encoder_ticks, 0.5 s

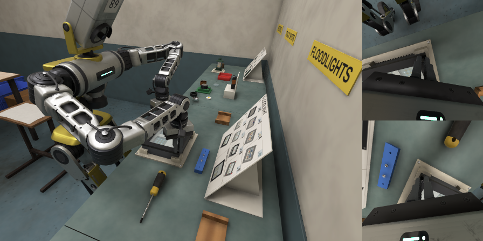R joints 72 22 -77 94 -107 97 121, 442 -56 69, 0 0 -100, -79 -61 0, 8. L joints 102 45 -116 135 -97 72 -123, 295 148 70, 0 0 -100, 53 85 0, 8. Torso joints 379. Base. Camera 613 -647 566, -23 83 -50, 96 28 4
2865,2299,1173,3116,836,3153,3426,8,3207,2563,732,3585,949,2866,646,8,379,0,0,2048

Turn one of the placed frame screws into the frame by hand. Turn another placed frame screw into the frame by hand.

2832,2289,1214,3118,804,3184,3909,0,3219,2558,719,3588,951,2859,165,0,380,0,0,2048
